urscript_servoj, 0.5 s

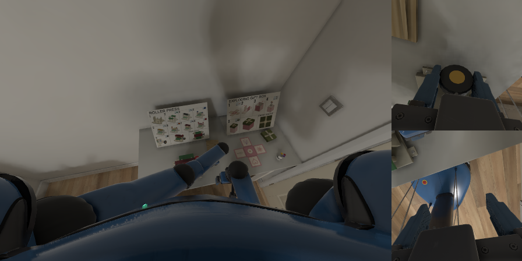R joints -13 -32 138 0 -106 13, 231 -180 192, 0 0 -100, 0 -100 0, 94. L joints -51 33 34 -10 -85 -28, 388 -101 40, -5 34 -94, -99 -14 0, 52. Torso joints 829. Base. Camera 99 -5 941, 53 -3 -85, -6 -100 0
servoj([-0.2275, -0.5601, 2.4004, 0.0028, -1.8416, 0.2294]) # right
rq_move(0) # right
servoj([-0.8892, 0.5693, 0.6020, -0.1801, -1.4751, -0.4949]) # left
rq_move(113) # left
set_torso([0.829])
set_base([0.000, 0.000, 0.0000])

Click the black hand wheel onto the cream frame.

servoj([-0.2287, -0.5604, 2.4008, 0.0029, -1.8417, 0.2306]) # right
servoj([-0.8830, 0.5327, 0.6735, -0.1804, -1.5081, -0.5053]) # left
rq_move(140) # left
